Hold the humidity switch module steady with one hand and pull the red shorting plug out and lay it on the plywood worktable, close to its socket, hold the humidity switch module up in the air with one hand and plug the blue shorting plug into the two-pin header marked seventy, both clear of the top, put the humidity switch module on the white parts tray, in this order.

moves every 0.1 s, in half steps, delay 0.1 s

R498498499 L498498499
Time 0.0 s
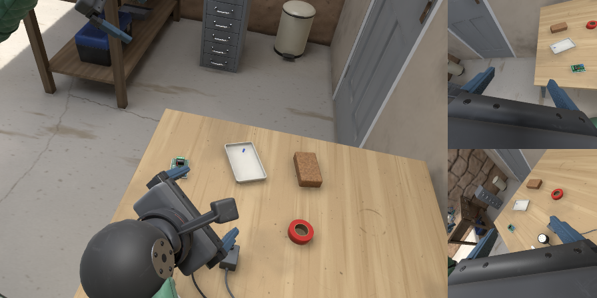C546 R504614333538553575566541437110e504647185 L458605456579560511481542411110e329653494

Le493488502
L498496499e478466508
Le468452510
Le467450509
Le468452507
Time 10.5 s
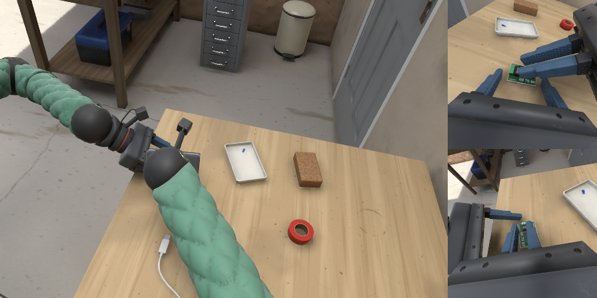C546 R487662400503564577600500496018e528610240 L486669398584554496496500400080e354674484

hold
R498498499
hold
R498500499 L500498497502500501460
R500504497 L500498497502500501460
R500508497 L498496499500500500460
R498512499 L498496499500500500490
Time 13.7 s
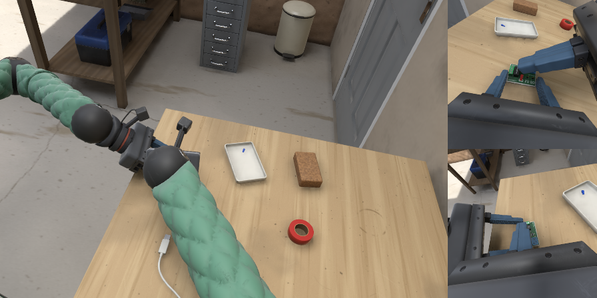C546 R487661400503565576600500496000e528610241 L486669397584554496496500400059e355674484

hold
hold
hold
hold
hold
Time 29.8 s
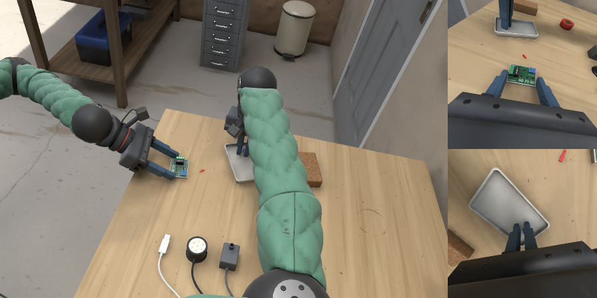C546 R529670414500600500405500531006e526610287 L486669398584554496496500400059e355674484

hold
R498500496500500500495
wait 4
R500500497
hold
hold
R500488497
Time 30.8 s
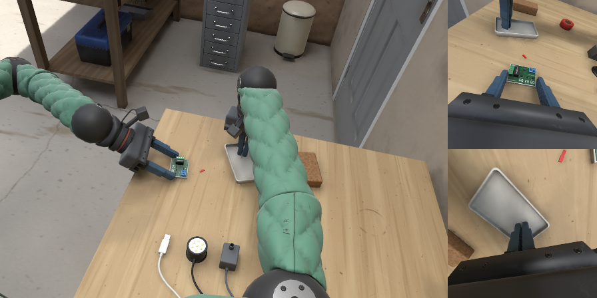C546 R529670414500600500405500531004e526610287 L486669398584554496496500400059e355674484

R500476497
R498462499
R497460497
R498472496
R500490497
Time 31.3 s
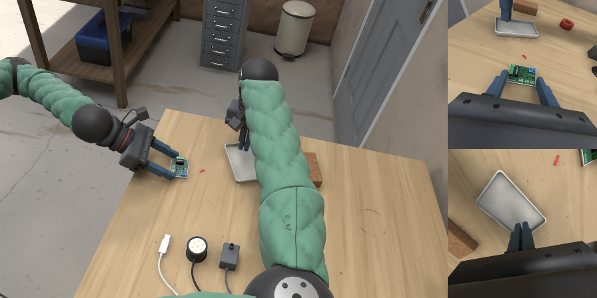C546 R529664414500600500405500531004e526607287 L486669398584554496496500400059e355674484

hold
hold
R493490496503508503500 L500490497
R488484495505516507500 L500482497
R484480494505522509500 L500476497
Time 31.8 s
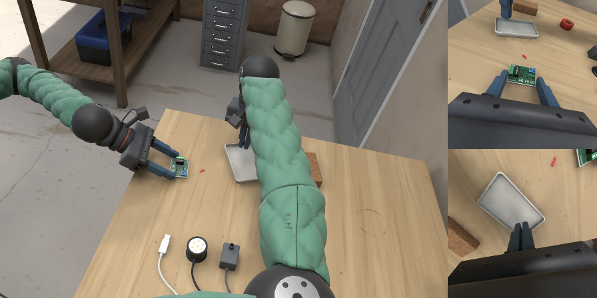C546 R529663414499600500406499533004e526607286 L486669398584554496496500400059e355674484

R478478495505526512500 L498474499500502500500
R475476495504530514500 L499472502500504497500
R475476495506532515500 L497472503498506496500
R474474497506532515500e502508491 L496474505498510496500
R475474495504532517500e502506488 L498472506498512496500
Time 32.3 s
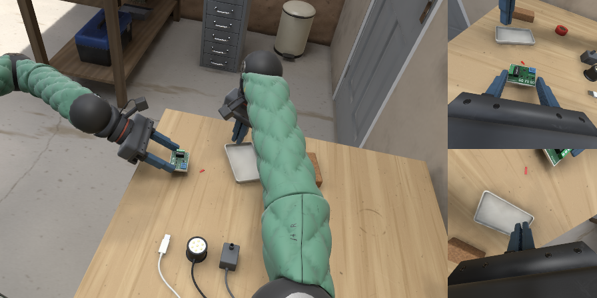C546 R523657413489599507418487556004e527608283 L486662398584553494493499400059e355670486

R474472494503532518500 L495470509499512494500
R474474494503532518500 L495470509498512493500
R475472495502532517500 L495470509498512493500
R475474495500530518500 L497470510498512493500e473472514
R475474495500530518500 L497470510498512493500e473472514
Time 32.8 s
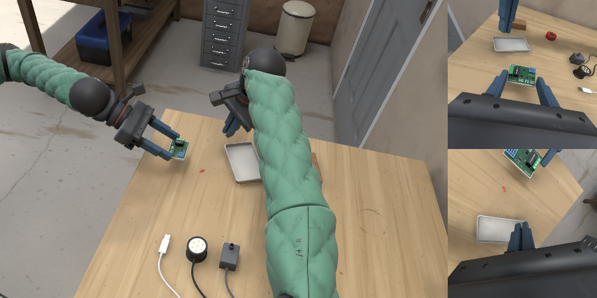C546 R516651412477596515442474577004e528608278 L485655401586549483482499402059e348665489

R474472494500530518500 L495470512498514493500e471476510
R473472495499530520500 L494470513498514493500
R473474495498530522500 L493472515498512493500
R474474497498530522500 L493476518498512493500
R474474497498530522500 L493476518498512493500
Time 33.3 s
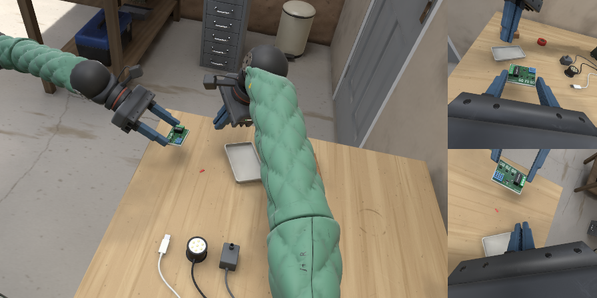C546 R509644411465591522472467590004e528609274 L484648405586543472470498405059e339657493

R471474497495528522500 L493476518498512493500
R471474497495528522500 L492480519498514493500
R471474497495528522500e501504493 L492482522498514493500
R471476497494526523500 L492482519498512493500
R472476500494526523500 L493484518498510493500
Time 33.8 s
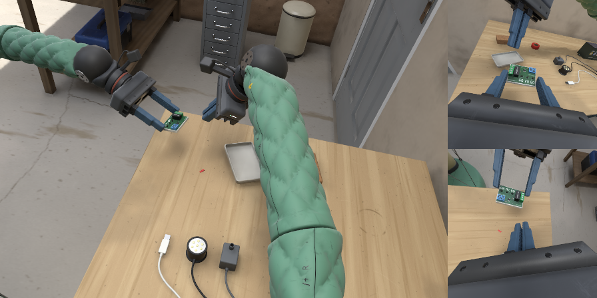C546 R502638411454584530505469595004e529610270 L482643411584536460458498409059e330650495

R472478500492526525500 L493486518498510493500
R472478500492526525500 L492486516498510493500
R469478500492524525500 L493486515498508493500
R469478500491524526500 L494488513499508494500
R470478501490524525500 L495490512498508496500
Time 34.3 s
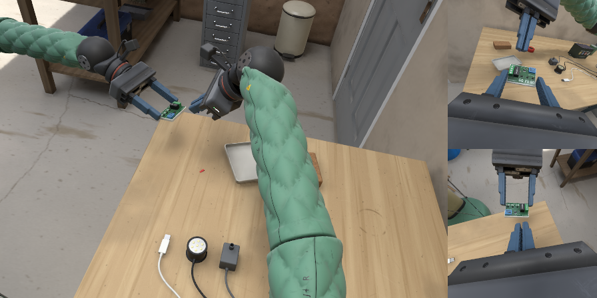C546 R494632412444574536534481592004e529611267 L480639417582530452450500413059e323646495

R473480501491522524500 L497490510498506496500e497498500
R477482499493518520500e500502500 L495490509498504496500
R481486497494514516500e500504500 L495492506500504497500
R486488498495508512500 L497494503
R491494498498504506500 L499496502501502498500
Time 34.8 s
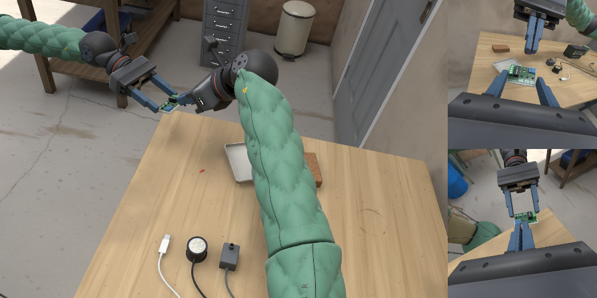C546 R487628413437566542553498585004e529611265 L479638420581527447445500416059e319644495

R497496497
L498496496
hold
hold
hold
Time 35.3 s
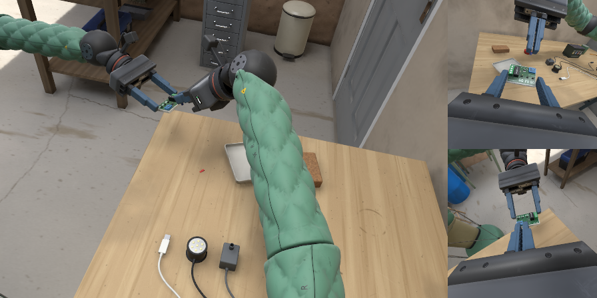C546 R486628413436564542555500584004e529611265 L479637421580526447445501417059e319645495

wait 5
R493496502503500505500
R486496507508500512500
R482498509511500515500
R480498509513500519500
R477500512513500521500
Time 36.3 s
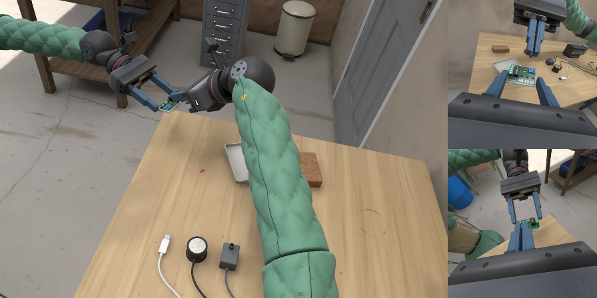C546 R483627415431556546555500584004e529616265 L479637421580526447445501417059e319645495

R476502514516500521500
R477502512515502520500
R482502509513502519500
R486502507511500515500
R500496497500500500500
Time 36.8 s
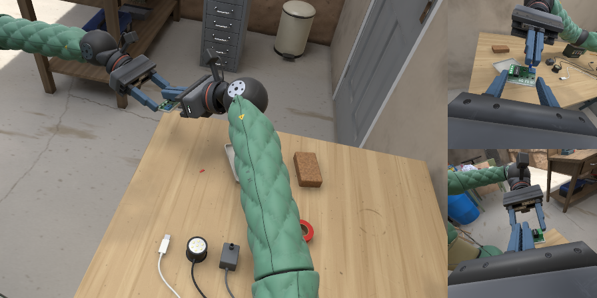C546 R478628418423538552555499583004e529631266 L479637421580526447445501417059e319645495

R503498497
hold
hold
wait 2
Re501492506
Re501484508
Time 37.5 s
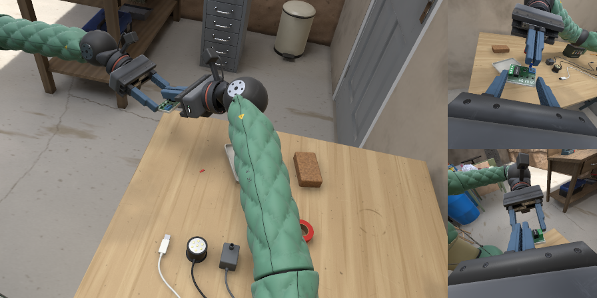C546 R478628418423538551555499583004e529631266 L479637421580526447445501417059e319645495

Re501480508
R497496497
hold
hold
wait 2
Re501490506
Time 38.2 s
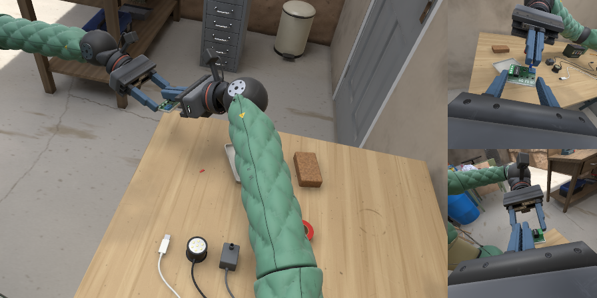C546 R478628418423538551555500583004e529627265 L479637421580526447445501417059e319644495

Re502466504
Re502452504
Re502450504
Re499446504
Re498446509
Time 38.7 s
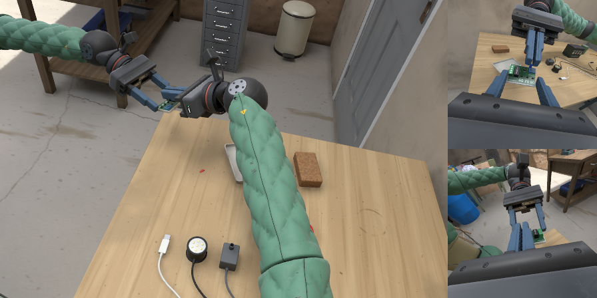C546 R478628418423538551555499583004e529617264 L479637421580526447445501417059e319644495

Re497450510
Re496452507
hold
hold
hold
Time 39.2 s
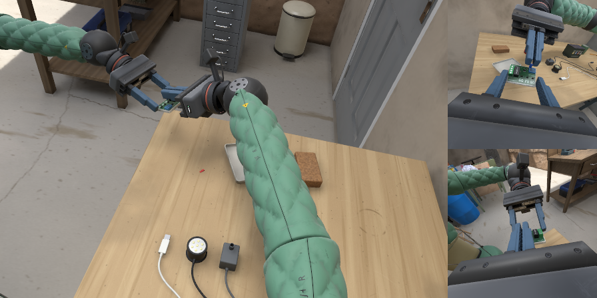C546 R478628418423538552556499583004e529603263 L479637421580526447445501417059e319644495

hold
hold
R494498501503500503500
R490500502506500508500
R490504502505498509500e502534510
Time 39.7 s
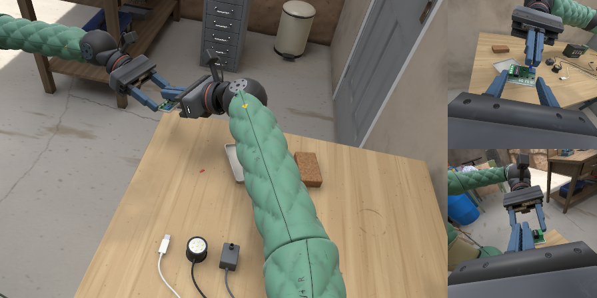C546 R477628418423536552555499583004e529604263 L479637421580526447445501417059e319644495

R493504502506498508500
R493504502505500504500
R494504501
R497502497500500503500
hold
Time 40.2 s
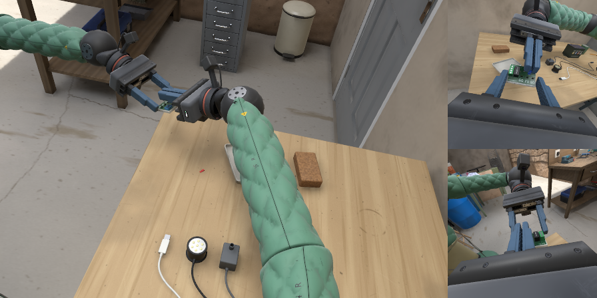C546 R476630420421531553555499584004e529609264 L479637421580526447445501417059e319644495

R500498497500500500500
hold
hold
R498498499
R501500498
hold
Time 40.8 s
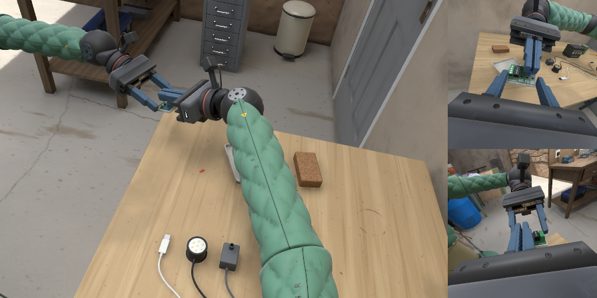C546 R476631420420530552555500584004e529610264 L479637421580526447445501417059e319644495

R500500497
R500500497
R500500497
hold
hold
R498498496
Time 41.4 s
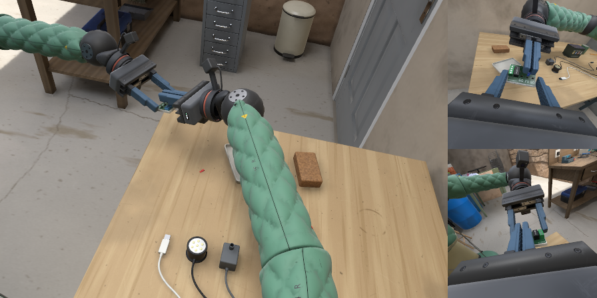C546 R476632420420530552555500584004e529611264 L479637421580526447445501417059e319644495

hold
hold
R498498496
R500500497
hold
R500500497
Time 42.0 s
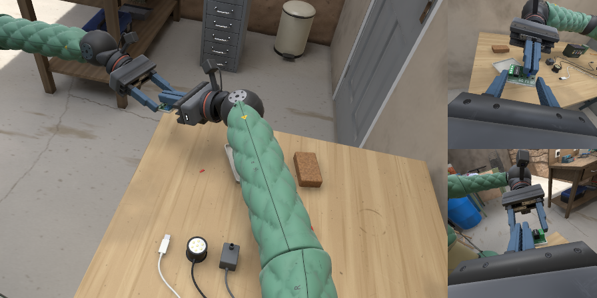C546 R476632419420530552555500584004e529611264 L479637421580527447445501417059e319644495

R501502496
hold
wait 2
R500500497
R500502497
hold
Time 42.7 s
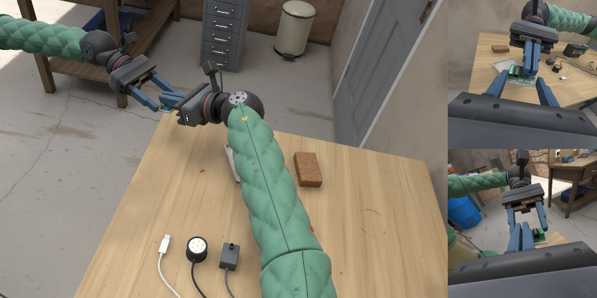C546 R476633419420530552555500584004e529611264 L479638421580527447445501417059e319644495

R503502497
R501502496
R500502497
hold
hold
R500498497500500497510
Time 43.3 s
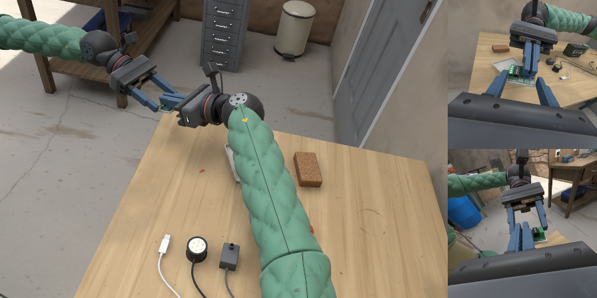C546 R477633419420530552555500584004e529612264 L479638421580527447445501417059e319644495

R500496497500500497506
R500496497500500500500
hold
hold
hold
hold
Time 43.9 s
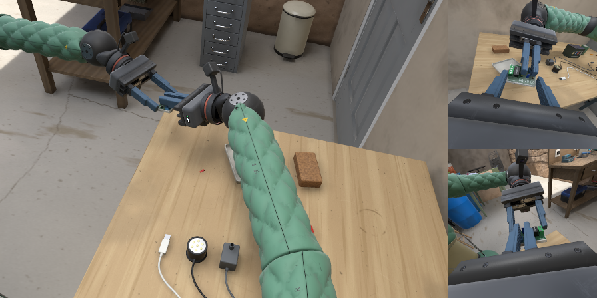C546 R477633419420530552555499584009e529612264 L479637421580526447445501417059e319644495

hold
R508488491
R518480484
R532472474
R542466468e500490482 L502498494
R556462461e499488476 L516500490502494504500
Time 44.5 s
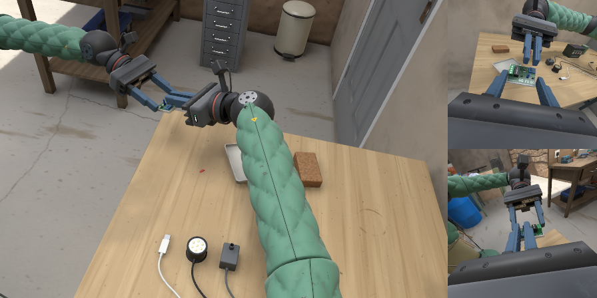C546 R482629415421530553555499584009e529611261 L479637421580526447445501417059e319644495

R566462456e500494469 L536504485502486507500
R572460454e499492470 L554510479502480510500
R575458453 L565514476503474513500
R577460455 L573516475503470515500
R573456456 L577510476503468515500
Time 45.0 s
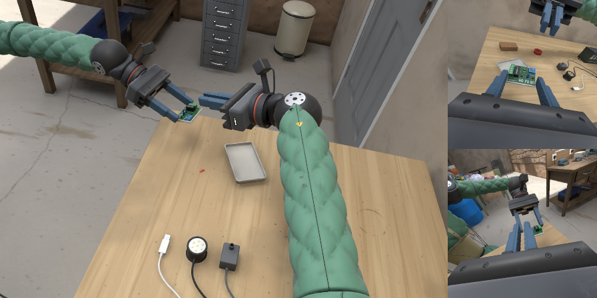C546 R502619404421530553555499584009e529607250 L492641416585535461459498409059e334648495

R567462457e499490486 L577516473504466514500
R563464459 L580518470504466514500
R551470467 L576518472503466513500
R539478475 L577522473504464511500
R521486487 L574524473504464511500
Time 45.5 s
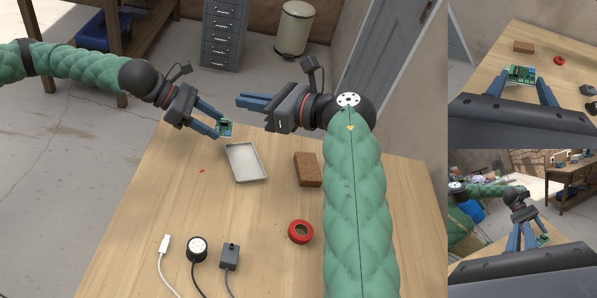C546 R519610394420530552555499584009e528604244 L514646410588547489490497401059e366659488

R504494495 L565528478502466510500e608524449
L547536484504470508500e581522456
L529542490505474507500e558526462
L517538496503480505500e538526469
L510530498502484504500e528520476
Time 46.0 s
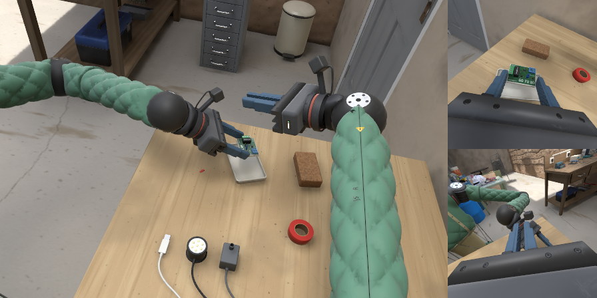C546 R521609393420530552555499584009e528603243 L528656405583553515518500402059e391665476

L503514500
hold
hold
R497496500
L498496499
hold
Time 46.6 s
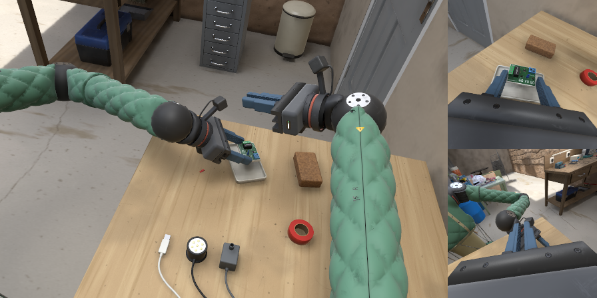C546 R521609393420530552555499584009e528603243 L529659405582554520523501403059e395667474

R496498502
R495496503 L496498502
hold
L497496500
hold
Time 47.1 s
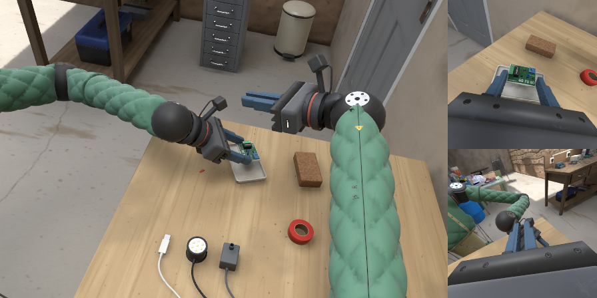C546 R521609393420530552555499584009e528603243 L529659405582554519523501403059e394667474

hold
L497512500
R497498500 L499526502
L499530502500498500500
L497526500
L498520499
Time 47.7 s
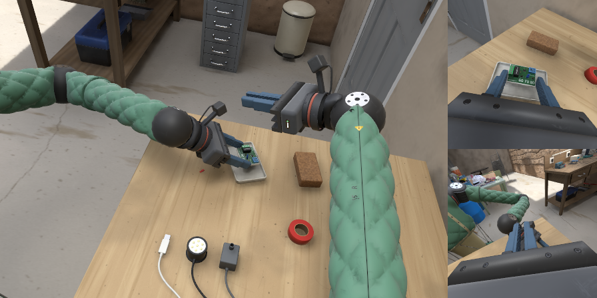C546 R521609393420530552555499584009e528603243 L529664406581554520523501403059e393670473

L497514500
hold
hold
hold
R497498500500500500516 L500498500500500500515
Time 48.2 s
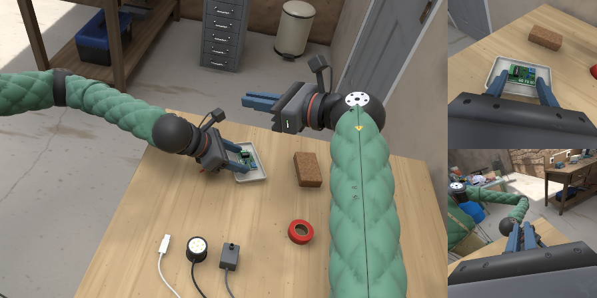C546 R521609393420530552555499584009e528603243 L529668405581554520523501403059e392672473

hold
R497496500
hold
hold
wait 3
L497478500
